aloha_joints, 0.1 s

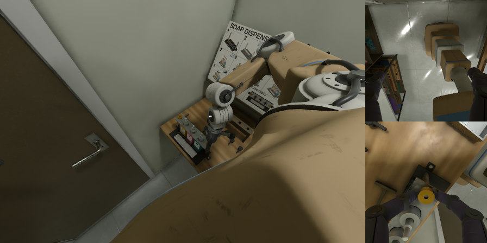R joints 73 58 -116 130 -63 -32 37, 202 -327 989, 0 1 -100, -48 88 1, 27, tips 0 -22 146, 0 22 146. L joints 142 21 -121 96 -84 56 -118, 332 230 1363, -18 0 -98, 0 -100 0, 126, tips 0 75 146, 0 -74 147. Torso joints 727. Base. Head -40 55. Camera 70 -48 1586, 44 -37 -82, -64 -77 0
[2.484, 0.361, -2.113, 1.676, -1.469, 0.977, -2.068, 1.00, 0.000, 0.075, 0.146, 0.000, -0.074, 0.147, 1.272, 1.013, -2.017, 2.272, -1.091, -0.558, 0.651, 0.22, 0.000, -0.022, 0.146, 0.000, 0.022, 0.146, 0.727, 0.000, 0.000, 0.000, -0.697, 0.959]

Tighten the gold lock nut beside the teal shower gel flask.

[2.484, 0.361, -2.113, 1.676, -1.469, 0.977, -2.068, 1.00, 0.000, 0.075, 0.146, 0.000, -0.074, 0.147, 1.272, 1.014, -2.017, 2.272, -1.091, -0.559, 0.652, 0.15, 0.000, -0.016, 0.144, 0.000, 0.012, 0.144, 0.727, 0.000, 0.000, 0.000, -0.697, 0.959]
